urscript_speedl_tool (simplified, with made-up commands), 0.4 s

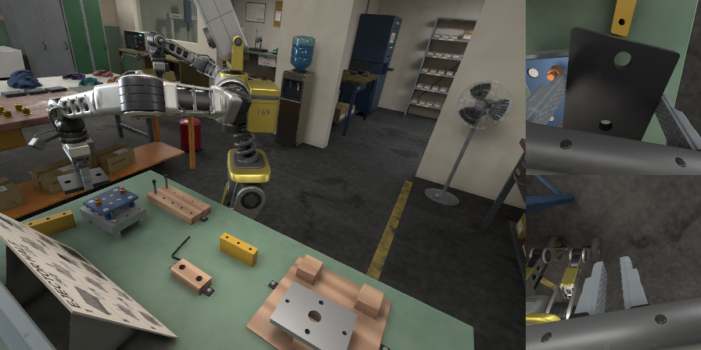R -460 299 1342, 0 100 0, -36 0 93, 17. L -498 441 715, -1 100 0, -68 0 74, 98. Base. Camera 590, 4 47 88, 100 -9 0

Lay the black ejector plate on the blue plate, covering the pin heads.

right: speedl(in_tool([0.000, 0.000, 0.000, 0.00, 0.00, 0.00]), a=5)
right: rq_move(215)
left: speedl(in_tool([-0.038, 0.042, 0.015, -0.01, -0.01, -0.62]), a=5)
left: rq_move(52)
set_base([0.000, 0.000, 0.000])
